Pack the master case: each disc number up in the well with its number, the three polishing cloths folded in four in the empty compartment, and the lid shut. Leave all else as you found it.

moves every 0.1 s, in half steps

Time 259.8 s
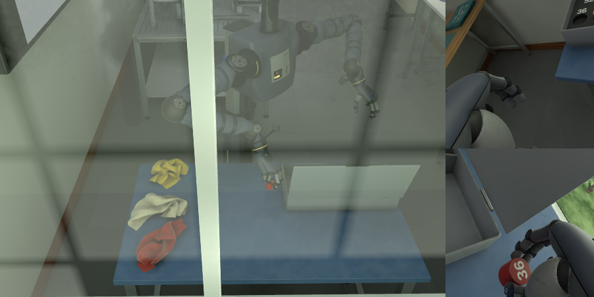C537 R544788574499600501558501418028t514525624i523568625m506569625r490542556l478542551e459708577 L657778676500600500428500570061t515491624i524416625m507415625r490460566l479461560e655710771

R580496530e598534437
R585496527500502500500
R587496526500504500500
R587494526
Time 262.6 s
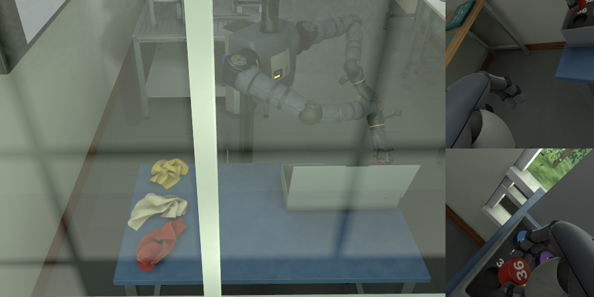C537 R660790604501600494520494402029t516525624i524568625m506569625r490542556l478542551e580729603 L657778676500600500428500570061t515491624i524416625m507415625r490460566l479461560e655710771

Rt500513497i499495499m500492497
hold
hold
R500502500500502500500
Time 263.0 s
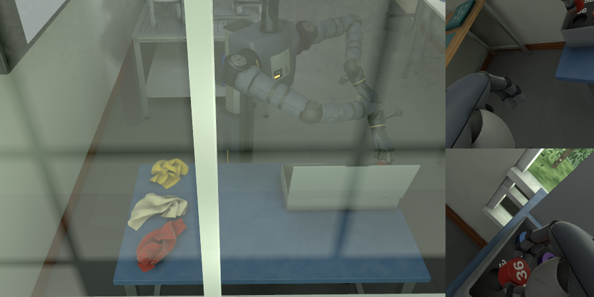C537 R661790604502600494520494402029t516524624i523568625m507569625r490542556l478542551e580729604 L657778676500600500428500570061t515491624i524416625m507415625r490460566l479461560e655710771

R502506499
R502510499500504500500
R499514498500504500500
R499520498500504500500
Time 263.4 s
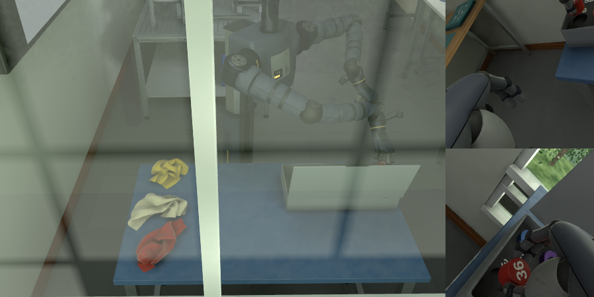C537 R661792604501600494518494402029t516524624i523568625m507569625r490542556l478542551e580730606 L657778676500600500428500570061t515491624i524416625m507415625r490460566l479461560e655710771

R501522498502506499500
R502520499502506499500
R502516499
R499512498500504500500
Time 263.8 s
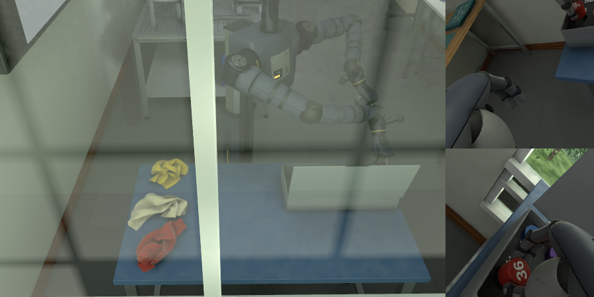C537 R661796604501600495514495401029t516524624i523568625m507569625r490542556l478542551e581732609 L657778676500600500428500570061t515491624i524416625m507415625r490460566l479461560e655710771

R500510500
hold
hold
hold
R498502499
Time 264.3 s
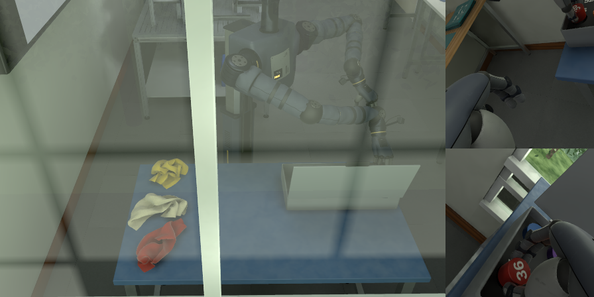C537 R662798604501600495513495401029t516524624i523568625m507569625r490542556l478542551e581733610 L657778676500600500428500570061t515491624i524416625m507415625r490460566l479461560e655710771

R498506499
R498508499
R500506500
R500506500
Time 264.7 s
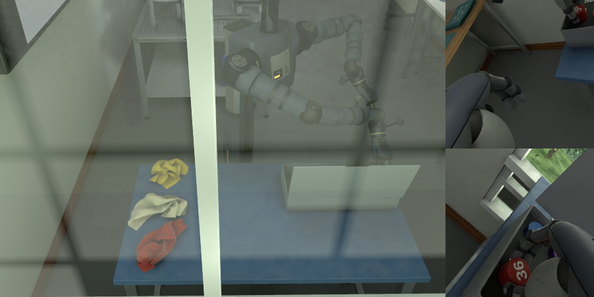C537 R661799604501600495513495401029t516524624i523568625m507569625r490542556l478542551e581733610 L657778676500600500428500570061t515491624i524416625m507415625r490460566l479461560e655710771

R500506500t499514497
R500506500
R500506500
R500506500
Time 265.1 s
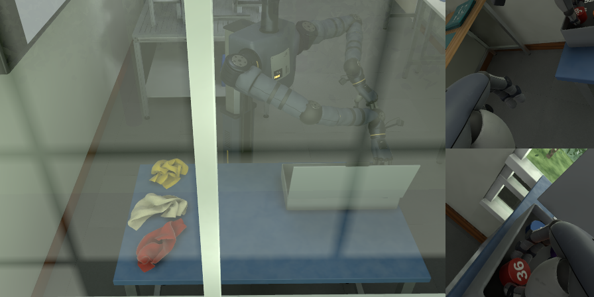C537 R661801604501600495513495401029t514524624i523568625m507569625r490542556l478542551e581734611 L657778676500600500428500570061t515491624i524416625m507415625r490460566l479461560e655710771

R500506500
R498506501
R498506501
hold
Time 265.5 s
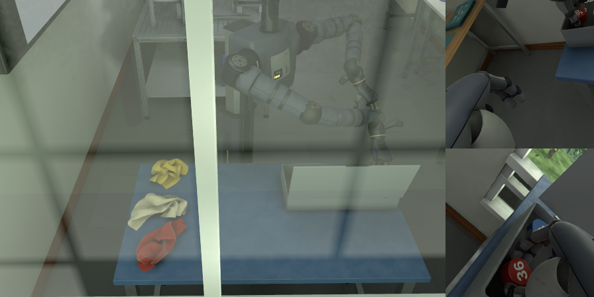C537 R661802604501600495513495401029t514524624i523568625m507569625r490542556l478542551e581734612 L657778676500600500428500570061t515491624i524416625m507415625r490460566l479461560e655710771

Rt501515497
Rt501517496i500494498m499491497
Rt502519495i499493498m499490497
R499504498t501515496i499494498m500492497
Rt500505499i499498500m500497499
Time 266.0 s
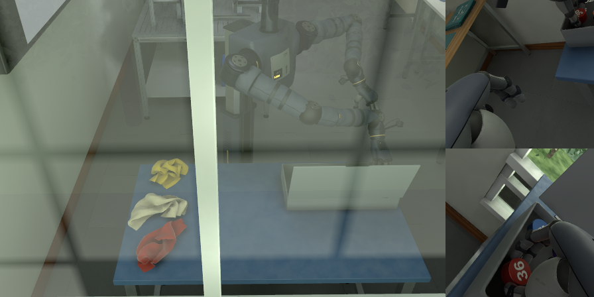C537 R661802604501600495513495401029t514524624i523568625m506569625r490542556l478542551e581734612 L657778676500600500428500570061t515491624i524416625m507415625r490460566l479461560e655710771

Rt500499500i500501500m501501500
Rt500498500i500502500m500502500
Rt500497500i500503500m500503500
Rt500497500m500502500
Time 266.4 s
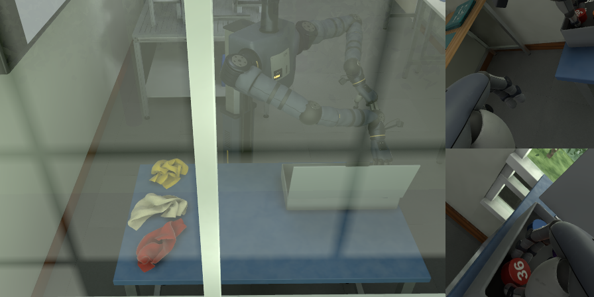C537 R661802604501600495513495401033t514523624i524570625m506572625r490542556l478542551e581734612 L657778676500600500428500570061t515491624i524416625m507415625r490460566l479461560e655710771

hold
Rt500497500
Rt500497501
Rt500496501
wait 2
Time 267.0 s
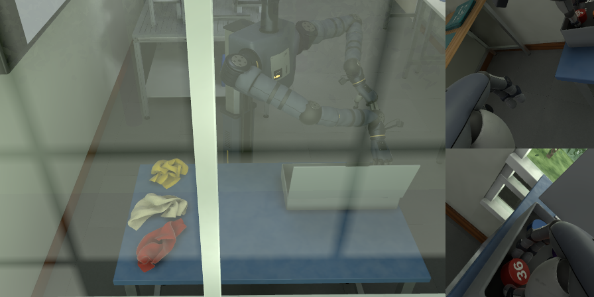C537 R661802604501600495513495401035t514522624i523572625m506573625r490542556l478542551e581734612 L657778676500600500428500570061t515491624i524416625m507415625r490460566l479461560e655710771

R499500502t500496501
R499494502t500495501
R500484500
R499474498t500500499i500501500r500499502l500499501
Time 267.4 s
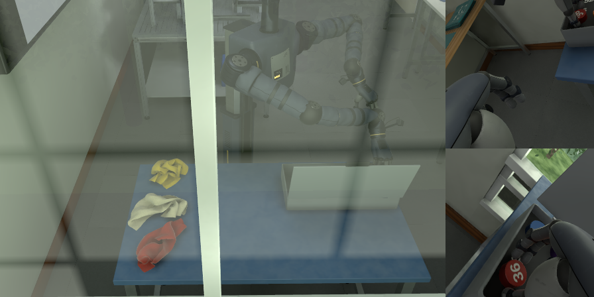C537 R661800604501600495513495401039t514518625i523572625m506573625r490542556l478542551e581734611 L657778676500600500428500570061t515491624i524416625m507415625r490460566l479461560e655710771

R499468498t500502499r500499504l501497503
R500466500r500497505l500498505
R500470500t501501500i500501500r500499506l500499503
R500478500l500500502e502484491
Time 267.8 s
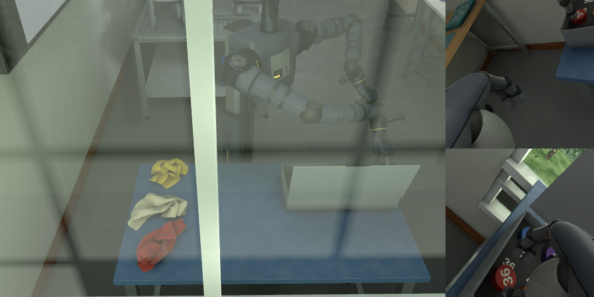C537 R661794604501600495513495401038t514520624i524573625m506573625r490540562l478539555e581731608 L657778676500600500428500570061t515491624i524416625m507415625r490460566l479461560e655710771

Rr500501503l501500502
R500496500r500500502
Rr500500502l500500502
Rl500500502
hold
R496492501
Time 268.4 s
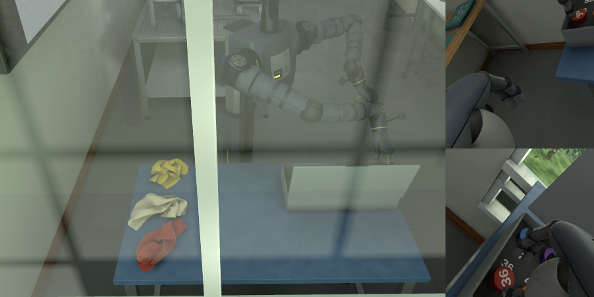C537 R661792604501600495513495401038t515520624i524573625m506573625r490540566l479539559e581730608 L657778676500600500428500570061t515491624i524416625m507415625r490460566l479461560e655710771

R491484505l500500501
R488474508
R482466510
R471460509502496501500
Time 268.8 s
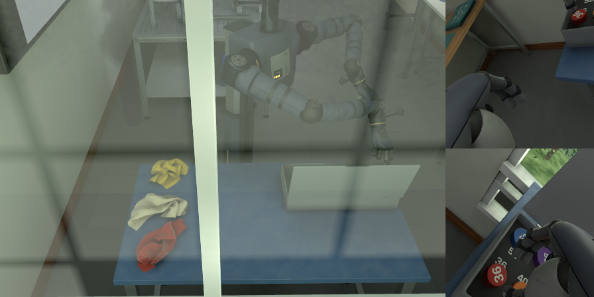C537 R659787605501600495513494401038t515520624i524573625m506573625r490540566l478539560e580728604 L657778676500600500428500570061t515491624i524416625m507415625r490460566l479461560e655710771

R460462506502492501500t500497500i500504500m500504500
R448468501501488502500
R440474495501484502500e456488436
R430484490502478501500e443488427
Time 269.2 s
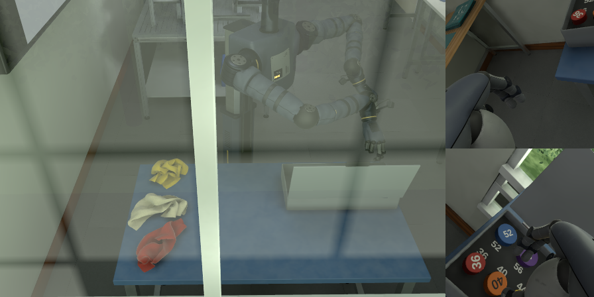C537 R650781606501600495520495402044t515518624i524577625m506576625r490540566l478539560e573726592 L657778676500600500428500570061t515491624i524416625m507415625r490460566l479461560e655710771

R423492486502474501500
R416496484502474501500
R415496482503472503500
R416498484503472503500
